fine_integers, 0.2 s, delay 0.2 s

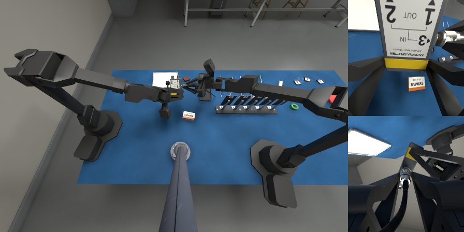R 304 33 183, 9 94 -34, -95 19 26, 19. L 277 77 135, 61 -32 -72, -8 -93 35, 60. Camera -99 12 647, 43 9 -90, 20 -98 0
30400,3329,18262,-11851,17411,11327,1919,27683,7747,13460,26169,663,9164,5960

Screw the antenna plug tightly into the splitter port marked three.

30534,3221,18181,-5020,22652,15376,1523,27657,7715,13481,26163,637,9180,5476
